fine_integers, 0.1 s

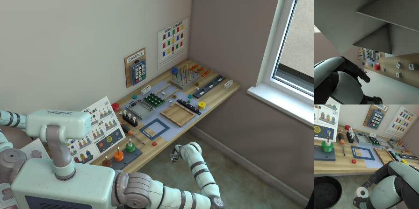R 425 -330 169, -5 30 -95, 98 18 0, 9, tips 13 24 104, 14 53 105, 6 38 53. L 569 337 176, 67 16 -73, -35 93 -13, 21, tips 13 -16 105, 13 -63 106, 5 -36 63. Base. Camera -589 -406 1441, 73 12 -67, 16 -99 0
42464,-32995,16880,-18513,-22151,-2920,918,1325,2383,10424,1356,5349,10480,567,3774,5307,56868,33667,17606,-4880,23336,215,2081,1272,-1616,10490,1285,-6267,10561,516,-3647,6271,0,0,0

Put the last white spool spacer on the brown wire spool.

43630,-28092,16714,-18497,-22157,-2976,0,1418,3339,10162,1391,4395,10209,567,3779,5302,55937,35147,13661,-5368,23881,792,2069,1260,-1630,10489,1278,-6239,10561,514,-3635,6316,-5,13,2
